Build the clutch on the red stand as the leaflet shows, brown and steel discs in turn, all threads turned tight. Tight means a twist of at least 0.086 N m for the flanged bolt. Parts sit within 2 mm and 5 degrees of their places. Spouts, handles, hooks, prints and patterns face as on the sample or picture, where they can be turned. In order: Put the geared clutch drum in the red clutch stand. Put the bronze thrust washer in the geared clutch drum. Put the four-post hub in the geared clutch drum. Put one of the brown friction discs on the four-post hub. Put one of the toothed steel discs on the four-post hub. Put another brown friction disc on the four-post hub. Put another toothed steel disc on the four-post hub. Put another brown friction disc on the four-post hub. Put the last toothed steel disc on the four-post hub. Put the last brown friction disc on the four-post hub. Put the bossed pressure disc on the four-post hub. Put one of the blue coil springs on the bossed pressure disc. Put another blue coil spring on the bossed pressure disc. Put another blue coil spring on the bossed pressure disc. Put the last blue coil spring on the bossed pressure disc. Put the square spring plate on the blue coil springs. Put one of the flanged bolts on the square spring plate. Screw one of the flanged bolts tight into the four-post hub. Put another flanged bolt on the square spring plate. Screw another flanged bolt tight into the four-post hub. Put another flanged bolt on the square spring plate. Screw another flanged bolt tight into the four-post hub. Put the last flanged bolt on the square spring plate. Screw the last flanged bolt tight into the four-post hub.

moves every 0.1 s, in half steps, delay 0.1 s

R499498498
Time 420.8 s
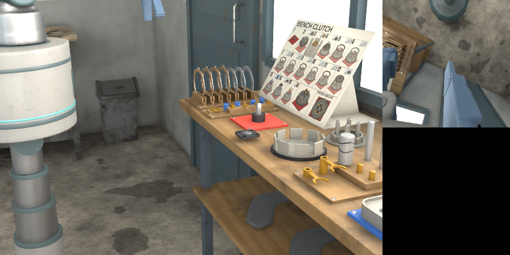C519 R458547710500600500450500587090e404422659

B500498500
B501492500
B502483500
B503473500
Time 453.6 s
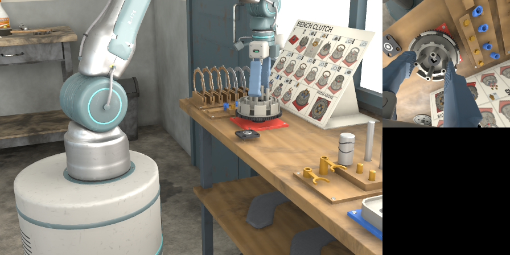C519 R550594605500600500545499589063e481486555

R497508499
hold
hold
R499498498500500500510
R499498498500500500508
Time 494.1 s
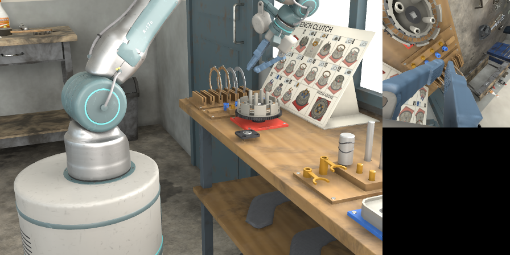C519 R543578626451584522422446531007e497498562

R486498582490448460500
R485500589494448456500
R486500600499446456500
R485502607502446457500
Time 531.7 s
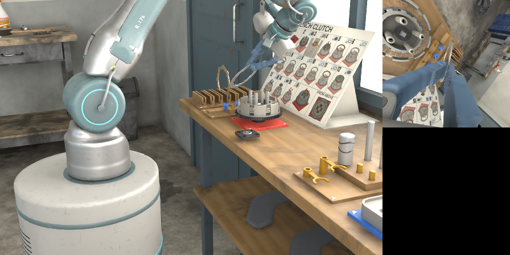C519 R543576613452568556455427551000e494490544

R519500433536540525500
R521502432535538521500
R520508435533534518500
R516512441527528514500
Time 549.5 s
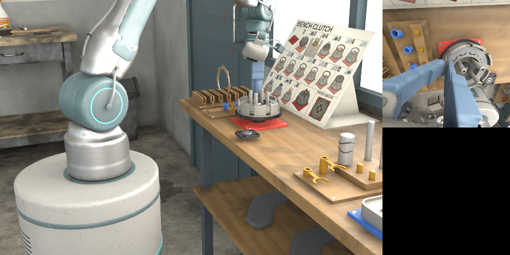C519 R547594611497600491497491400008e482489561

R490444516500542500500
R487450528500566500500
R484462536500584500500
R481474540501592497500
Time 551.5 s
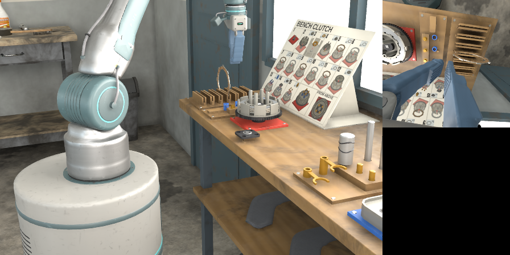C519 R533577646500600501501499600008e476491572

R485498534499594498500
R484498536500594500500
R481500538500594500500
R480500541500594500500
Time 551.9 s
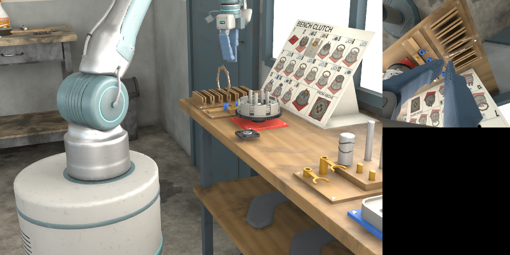C519 R530578654501600500563500578008e476495577

R479502543500590500500
R481504540500572500500
R486506531502552499500
R492502515502528499500
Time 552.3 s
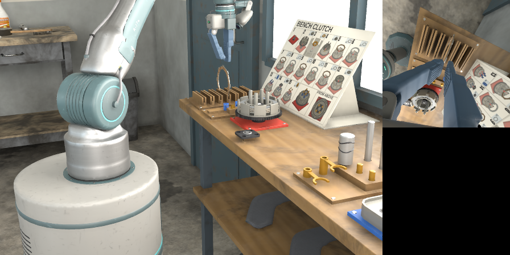C519 R526579663501600499593500536008e476499583

hold
hold
hold
hold
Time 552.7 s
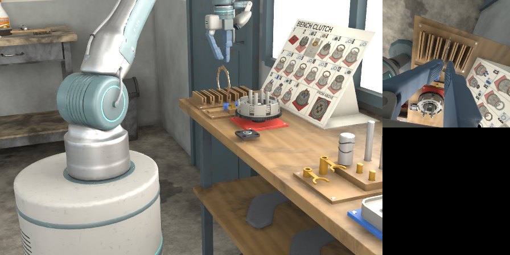C519 R526579663501600499595500532008e476499584

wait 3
R500512496
R498528496501502502500
R499538498
R499536498
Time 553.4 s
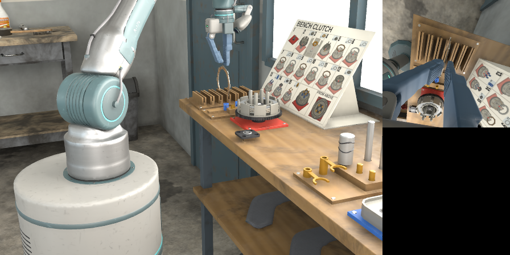C519 R526584663500600499595500531008e476500585

R496526497
R496516495
R496506495
hold
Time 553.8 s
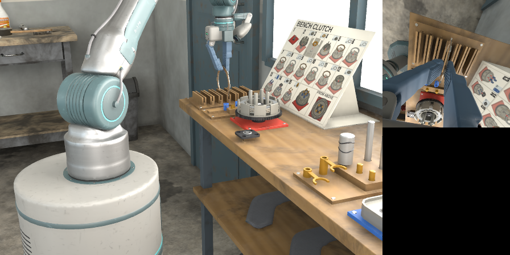C519 R525589663500600499595500531008e477501585

hold
hold
R499498498500500500492
hold
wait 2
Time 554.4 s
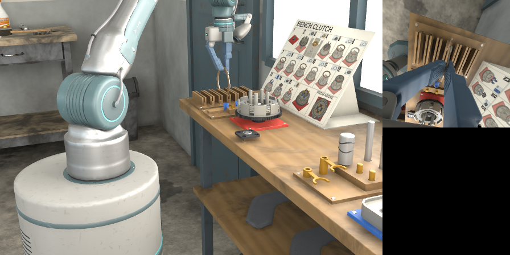C519 R525589663500600499595500531002e477501585

R501496497500500500500
hold
hold
hold
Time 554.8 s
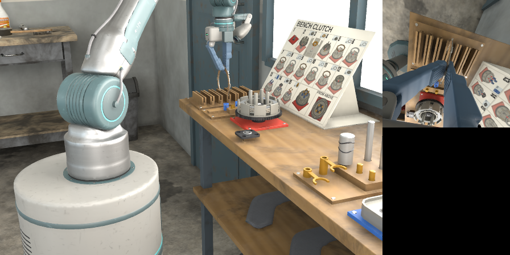C519 R525589663500600499595501531002e477501585

R498474496
R500454496
R503448488501498497500
R507460477502492495500
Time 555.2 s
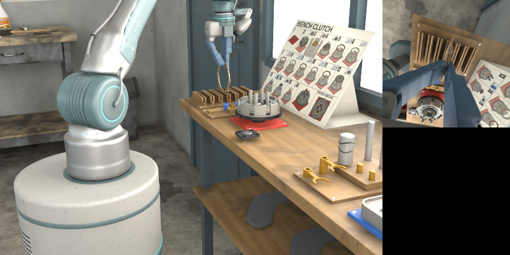C519 R526583662500600499595500532002e476499584

R516470455507480486500
R525476432509470478500
R532480414517458470500
R536482408524448466500
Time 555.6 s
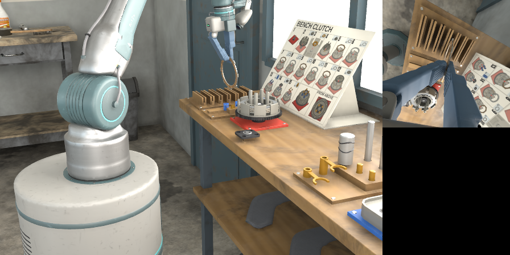C519 R531578651514599508586484549002e470488570

R535486412528444466500
R531488421529446468500
R525494437527454474500
R519494451524462482500
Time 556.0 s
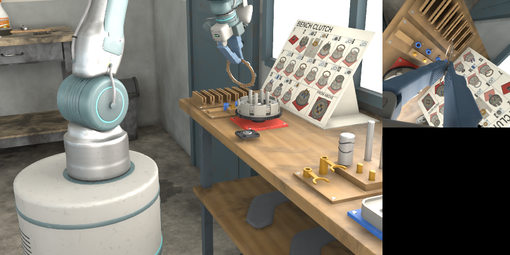C519 R537576634527589536556455570002e461477548

R516494459522466485500
R514494460521470488500
R512496461521472488500
R510496462522472490500
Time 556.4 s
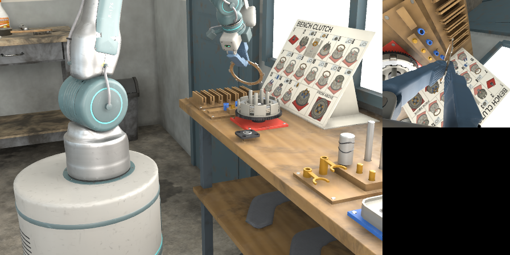C519 R540576626526580555535440572002e460475540

R510496462523470491500
R512496456527464492500
R515498448531458492500
R518496440537454493500
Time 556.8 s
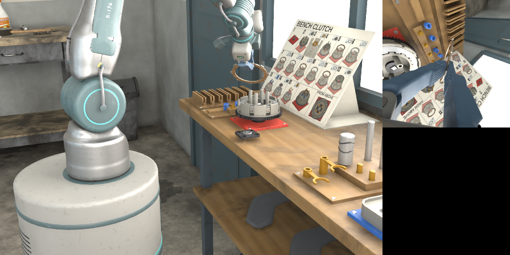C519 R543575617515566573514425565002e465476537

R517496434539452497500
R519500429539452499500
R518504422538454502500
R517508423533460504500
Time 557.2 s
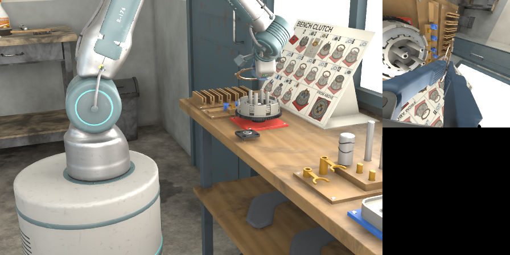C519 R547575603489543589495410543002e486483533

R513514430525466506500
R507520450517474503500
R501522471510484502500
R497516490
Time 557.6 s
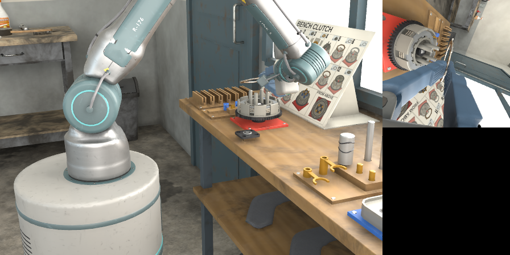C519 R550579591472530591491405528002e501492529

R496506497
hold
hold
hold
hold
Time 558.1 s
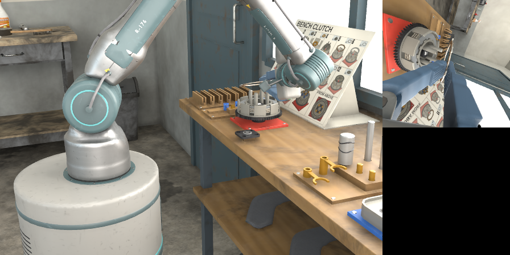C519 R550580591471530591491405528002e502493528

R497498504
R495498504
R495498504
hold
R496498502
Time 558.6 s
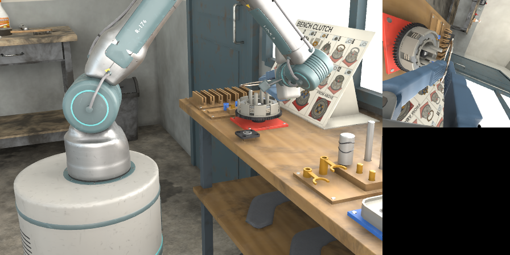C519 R550580591471530591491405528002e502493529

hold
R496500502
R497512499503498501500
R497524499504498500500
R498528501504498500500
R496526502
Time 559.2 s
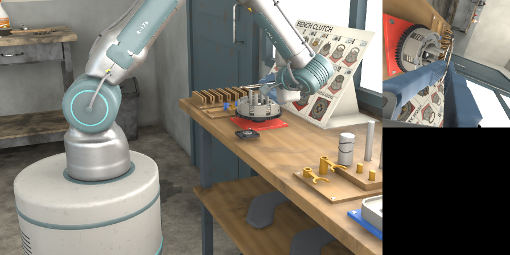C519 R550584591470528591491404526002e506496529

R496520502
R496518502
R496514502
R498512501
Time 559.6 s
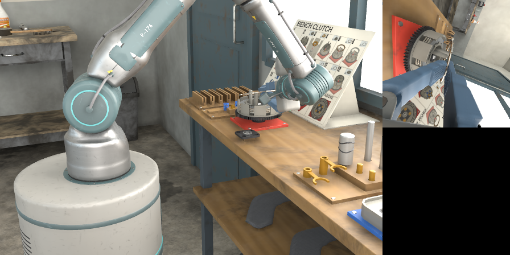C519 R550589591470528591491404526002e508498529

R497506499
hold
hold
hold
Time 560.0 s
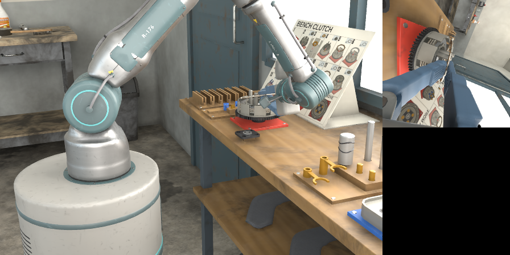C519 R550590591470528591491404526002e509499529

R496498502500500500510
hold
R499498498
R504496485
R508502474
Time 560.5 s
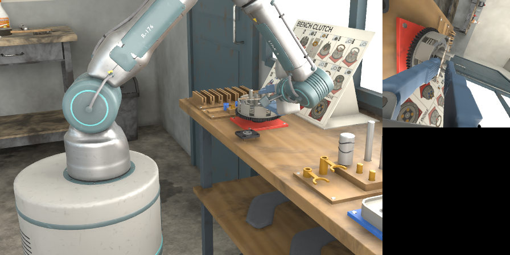C519 R550589590470528591491404526015e509499529

R512500461500500500494
R515496457
R513484467500502500500
R515476480497506499500
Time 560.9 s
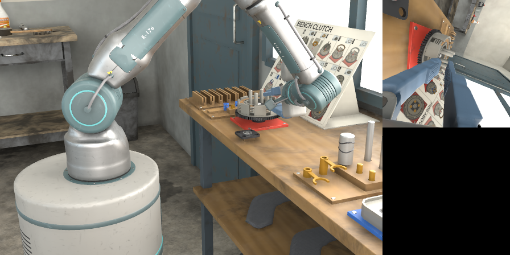C519 R553589583470527592491404526007e510499524

R530484488494514496500
R553496486488524497500
R582506481481542498500
R601508476473558500500
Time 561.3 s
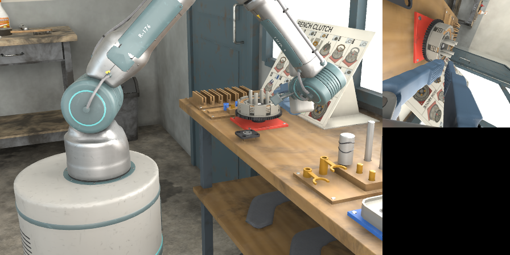C519 R564588579486535593495406535007e506497522

R612512471466572503500
R615512467464580508500
R608514466464584513500
R599514466467584518500
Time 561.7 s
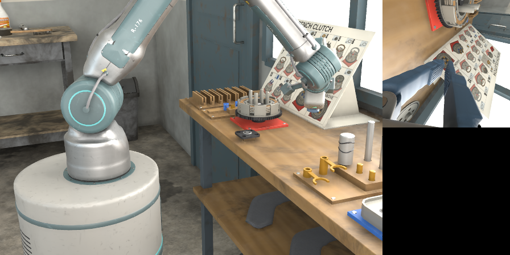C519 R587591573529556577524417551007e498490524

R586512467470576521500
R577512470475570523500
R565510473482562522500
R555506480486554518500
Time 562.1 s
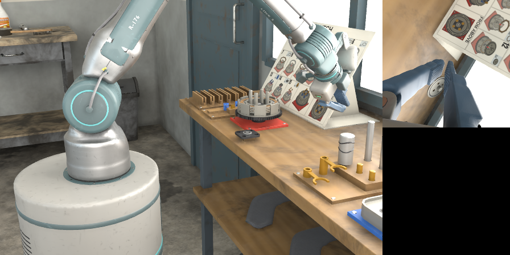C519 R603594566548574547561433543007e496489530

R547504482490548516500
R544504486493544517500
R545504483493546519500
R549508481496548520500
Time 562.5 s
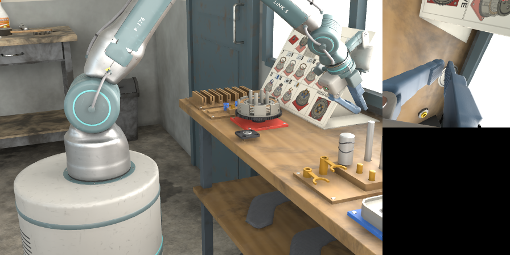C519 R613596563549583527580445523007e501492534

R552508479499550521500
R558512477500556522500
R571514473504566527500
R582518472507572528500
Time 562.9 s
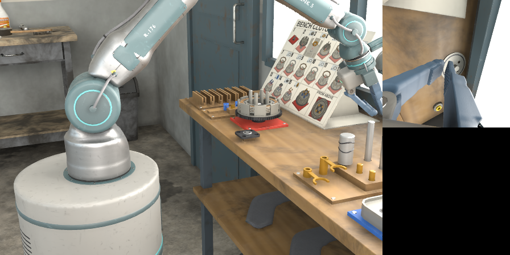C519 R626598558541591509591460489007e512503538

R584520471509566524500
R577520476510554520500
R559516480509540514500
R542514486507526505500
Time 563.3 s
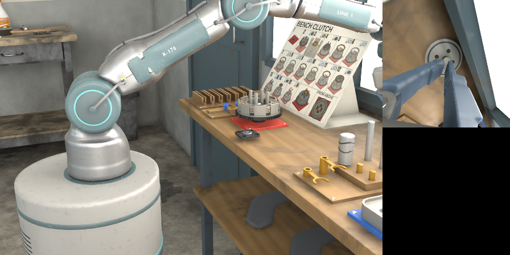C519 R642603553527596501585477452007e530529539

R522506494504514500500
hold
hold
hold
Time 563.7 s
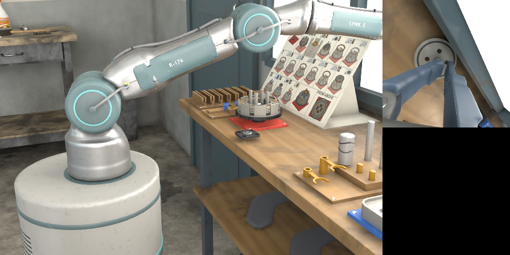C519 R645605552526596502581479446007e533535538

hold
hold
R496496500500500500524
hold
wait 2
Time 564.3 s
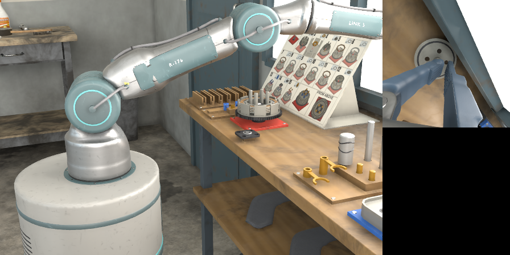C519 R645605552527596502581479446025e533535538

hold
hold
R498506501
R499524503497500499500
R497536504
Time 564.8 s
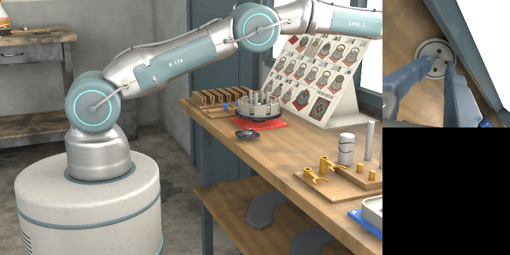C519 R645606552527596502581478446031e534536539

R492530506
R491516504
hold
hold
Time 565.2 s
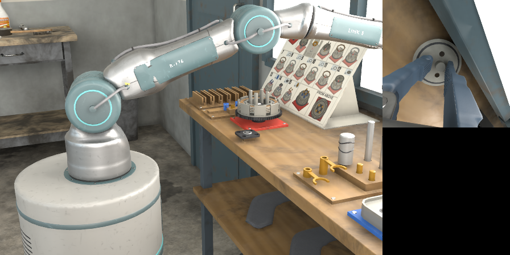C519 R645611553527596501581478446030e534536539

hold
R496498500500500500470
hold
hold
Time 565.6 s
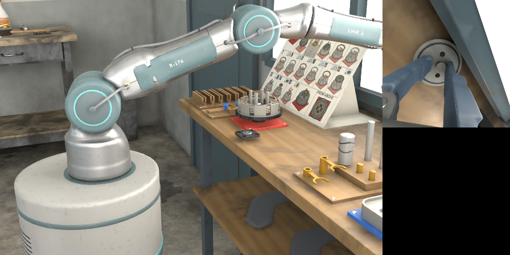C519 R645612553526596501581478446025e534536539

hold
hold
hold
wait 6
R485484496
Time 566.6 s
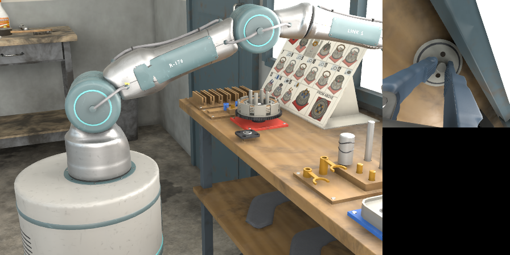C519 R645612553527596501581478446021e534536539

R472470491
R453458489
R437454493
R416446505498498501500
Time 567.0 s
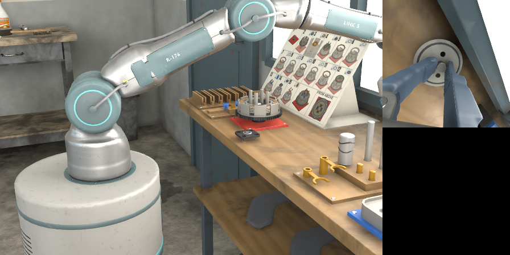C519 R638607551527596501581478446021e526522538

R402440518
R391440532501498502500
R384446540501498502500
R382454545501496502500
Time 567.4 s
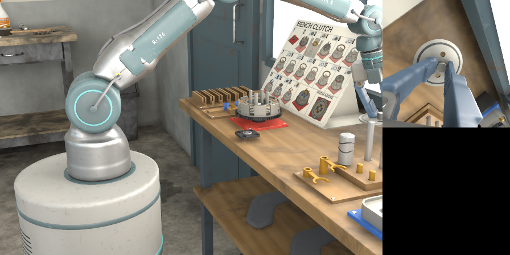C519 R618595555527596501582477447021e509500539

R382460550499496503500
R381466553499496503500
R380470555
R382472559501496502500
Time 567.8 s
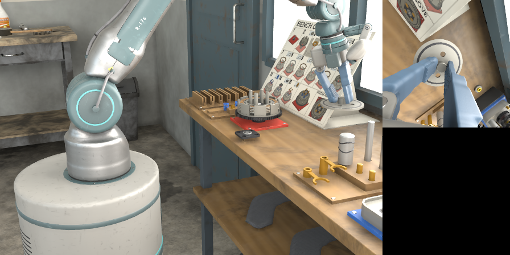C519 R594588565527596501583477450021e490487541

R384474560
R384478564501496502500
R386482568
R391484572
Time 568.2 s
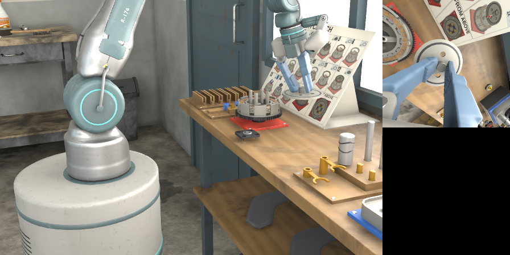C519 R571584578527596502584477452021e473479541

R398486573501498502500
R419488568
R444494558501498502500
R469502542
